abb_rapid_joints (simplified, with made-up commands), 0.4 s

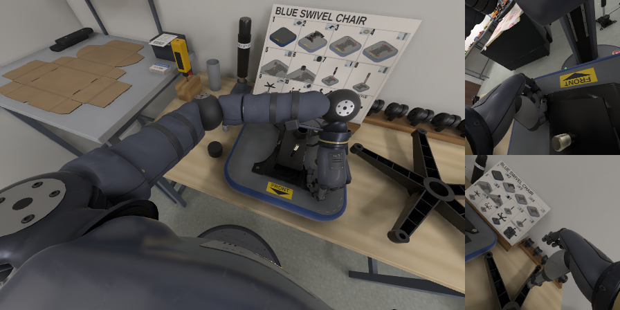R joints 59 86 -29 110 94 -62 5, 510 -386 276, 33 12 -94, 88 32 35, 94, tips 15 -8 124, 21 101 125, 4 101 125, -13 102 122, -27 99 105. L joints 74 0 -76 85 108 -90 -70, 351 -123 51, 0 0 -100, 91 41 0, 3, tips 17 -33 107, 18 -58 108, 7 -44 64, -10 -42 58, -22 -41 53. Torso joints 472. Base. Head 21 57. Camera 116 25 470, 51 20 -84, 36 -93 0
T_ROB_R: MoveAbsJ [59.1,85.9,-29.0,110.1,93.8,-62.0,5.4], v10, fine, tool0;
T_ROB_R: g_MoveTo 93.9;
T_ROB_R: Set_thumb [15.3,-7.8,124.4];
T_ROB_R: Set_index [20.9,101.0,125.5];
T_ROB_R: Set_middle [3.7,101.3,125.0];
T_ROB_R: Set_ring [-12.7,101.6,121.6];
T_ROB_R: Set_little [-27.4,99.3,105.0];
T_ROB_L: MoveAbsJ [74.5,-0.3,-76.4,85.1,108.4,-90.4,-70.4], v10, fine, tool0;
T_ROB_L: g_MoveTo 3.2;
T_ROB_L: Set_thumb [17.5,-33.1,106.6];
T_ROB_L: Set_index [18.5,-58.2,107.9];
T_ROB_L: Set_middle [6.6,-44.5,64.4];
T_ROB_L: Set_ring [-10.4,-41.6,57.7];
T_ROB_L: Set_little [-21.6,-40.9,52.7];
Set_torso [471.7];
Set_base [0.0,0.0,0.0];
Set_head [20.9,56.7];

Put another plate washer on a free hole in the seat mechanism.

T_ROB_R: g_MoveTo 94.0;
T_ROB_R: Set_thumb [15.1,-8.0,124.6];
T_ROB_R: Set_index [21.0,101.0,125.5];
T_ROB_R: Set_middle [3.7,101.1,125.1];
T_ROB_R: Set_little [-27.7,100.9,104.2];
T_ROB_L: g_MoveTo 8.7;
T_ROB_L: Set_thumb [18.0,-30.1,107.2];
T_ROB_L: Set_index [18.0,-63.5,107.7];
T_ROB_L: Set_middle [6.6,-44.0,67.9];
T_ROB_L: Set_ring [-10.4,-41.1,60.2];
T_ROB_L: Set_little [-21.6,-40.9,53.7];
Set_head [20.7,56.7];
